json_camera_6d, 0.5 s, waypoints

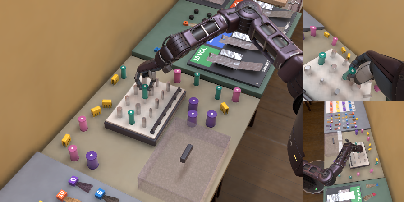R -22 -49 1372, -7 81 58, -93 -26 25, 15, tips 13 26 105, 20 53 105, 6 53 105, -8 36 47, -18 35 42. Base. Camera 1049, -1 -71 -70
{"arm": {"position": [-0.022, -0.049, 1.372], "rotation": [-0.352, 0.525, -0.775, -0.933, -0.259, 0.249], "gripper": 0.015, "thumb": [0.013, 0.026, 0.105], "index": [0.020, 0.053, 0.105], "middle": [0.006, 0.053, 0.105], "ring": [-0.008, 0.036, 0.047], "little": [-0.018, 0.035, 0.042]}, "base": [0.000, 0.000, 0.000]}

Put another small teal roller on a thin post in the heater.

{"arm": {"position": [-0.022, -0.027, 1.393], "rotation": [-0.352, 0.525, -0.775, -0.933, -0.259, 0.249], "gripper": 0.001, "thumb": [0.013, 0.040, 0.101], "index": [0.019, 0.048, 0.103], "middle": [0.005, 0.045, 0.102], "ring": [-0.008, 0.035, 0.047], "little": [-0.018, 0.035, 0.043]}, "base": [0.000, 0.000, 0.000]}
